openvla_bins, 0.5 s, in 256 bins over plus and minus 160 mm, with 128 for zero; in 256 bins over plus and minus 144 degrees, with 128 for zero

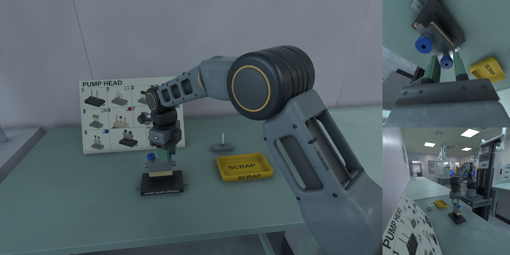R -77 82 699, 1 87 50, 44 -45 78, 30. Base. Camera 544, -2 -87 -49

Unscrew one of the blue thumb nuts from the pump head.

128 128 128 128 127 127 0 128 128 128
